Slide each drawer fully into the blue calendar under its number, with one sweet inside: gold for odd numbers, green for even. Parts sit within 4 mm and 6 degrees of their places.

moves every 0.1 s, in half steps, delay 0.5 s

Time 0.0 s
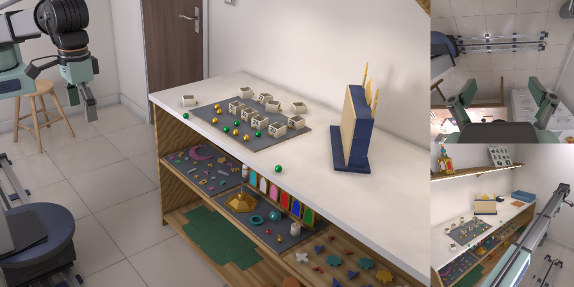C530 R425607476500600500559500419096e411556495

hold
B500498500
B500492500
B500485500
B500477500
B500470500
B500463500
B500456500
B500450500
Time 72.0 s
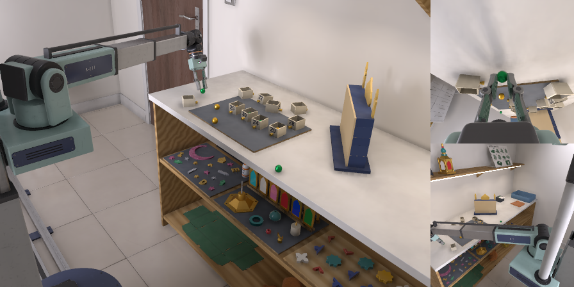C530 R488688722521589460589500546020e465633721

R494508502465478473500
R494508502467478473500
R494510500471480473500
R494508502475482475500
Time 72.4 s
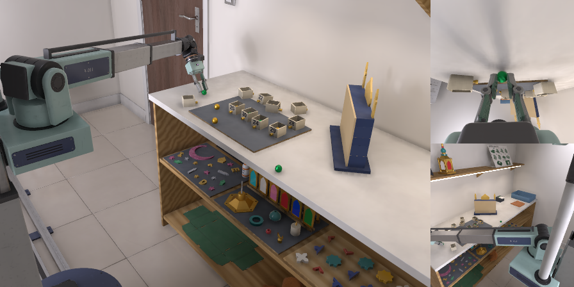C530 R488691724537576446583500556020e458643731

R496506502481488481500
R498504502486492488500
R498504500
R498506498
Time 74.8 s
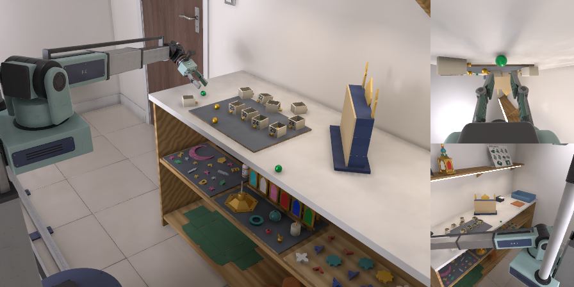C530 R487685724559559445568500574033e444647733

R504498496531494537500
R504500496531494537500
R504498496531494537500
R504496496531496537500
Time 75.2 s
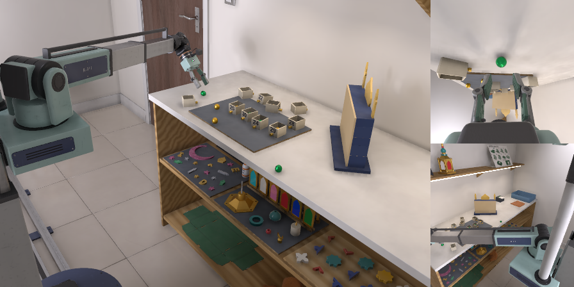C530 R488685724546579460566500575042e452637724

R504498496531496537500
R504498496531496537500
R504498496529496537500
R504496496529496537500
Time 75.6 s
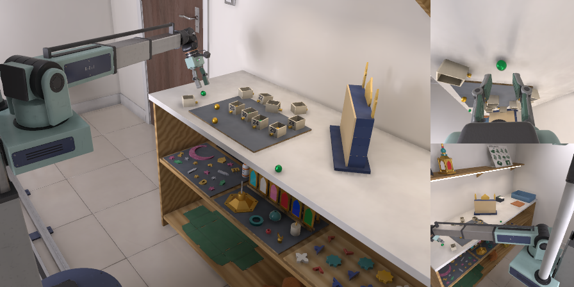C530 R488685723530592475564500577042e458631717

R504496496529496539500
R504496496529496539500
R504496494527496537500
R502496496521496529500
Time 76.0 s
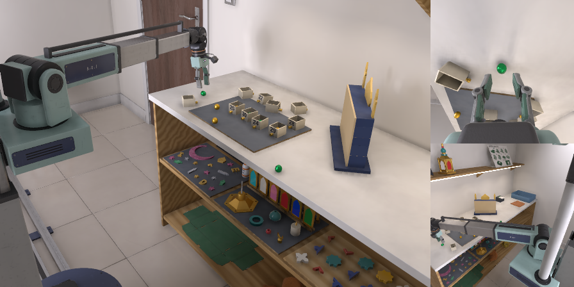C530 R489685722510599493562500579042e469626706

R502496498515496520500
R502498498510498512500
hold
hold
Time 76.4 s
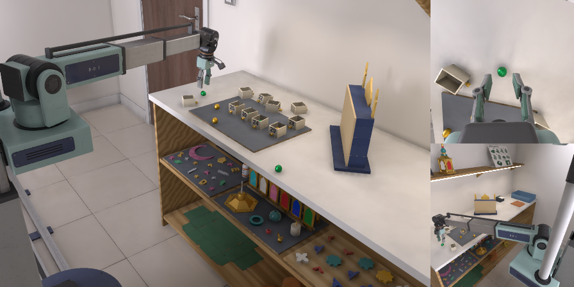C530 R490684722484598511560500580042e484626695

hold
hold
hold
R498516500
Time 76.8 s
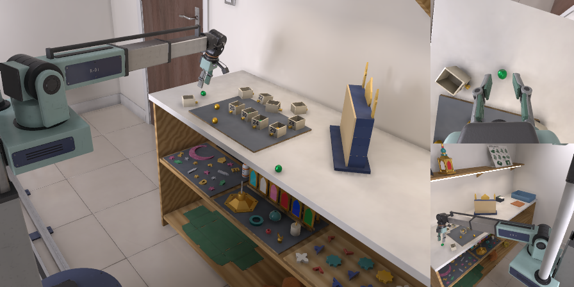C530 R490683721475595518558500581042e489627691

R498530502
R498546502
R500550502
R500544500
R500534500
R500522500
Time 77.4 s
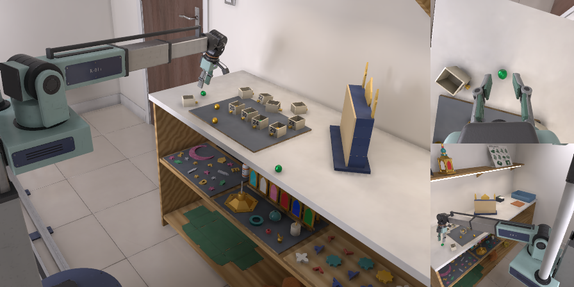C530 R490685721475595518558500581042e489629691

R500512500
hold
hold
R500500500500500500478
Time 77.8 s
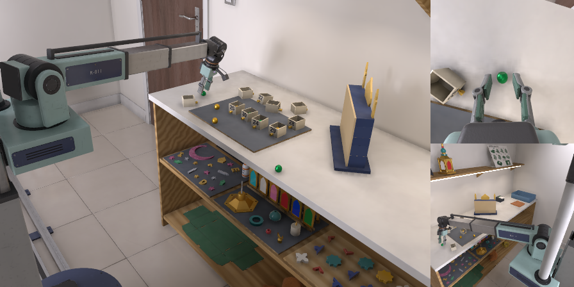C530 R490692721475595518558500581042e489635691

hold
hold
hold
hold
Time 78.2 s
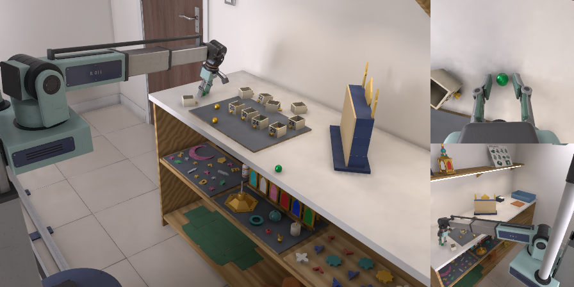C530 R490695721475595518558500581042e489637691

hold
R500500500500500500495
hold
hold
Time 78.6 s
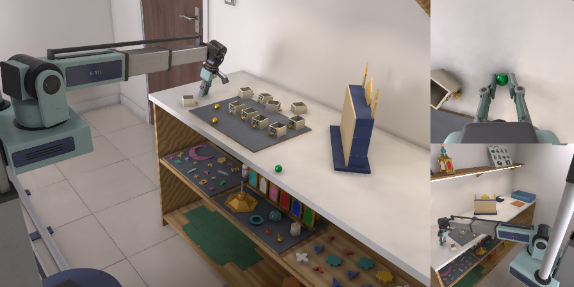C530 R490695721475595518558500581024e489637691

R500484500
R500466500498500498500
R500438500494500490500
R498426500487500482500
R498440500481500473500
R498466502475500467500
R498490502473500463500
R498500502473500461500
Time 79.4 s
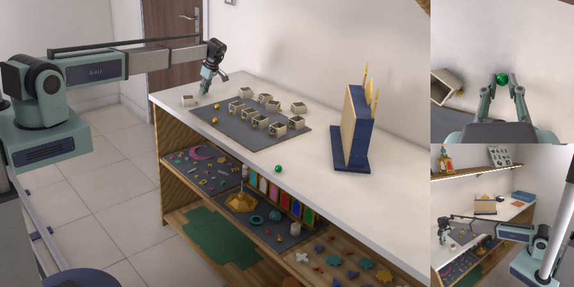C530 R490691721475595518558500581024e489635692

R498502502473500461500
R498502502473500461500
R498502504473500463500
R498502502473500463500
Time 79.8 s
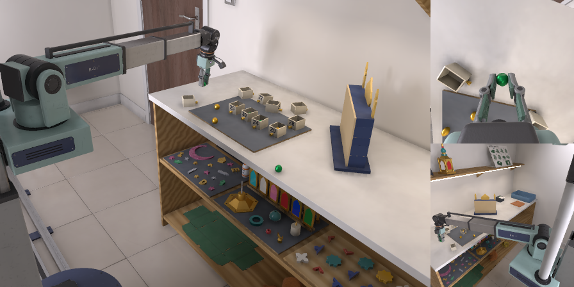C530 R489682722494600504558500581024e479624698

R498502502471500461500
R496502502471500461500
R496502502471500461500
R496502502473500461500
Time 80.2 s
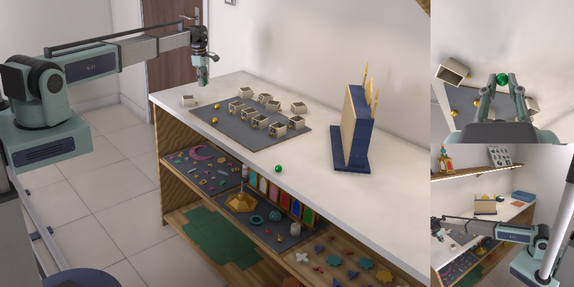C530 R489683722516598488558500581024e467625707

R498500502473500461500
R496500504473500461500
R496500502473500463500
R496500504473500463500
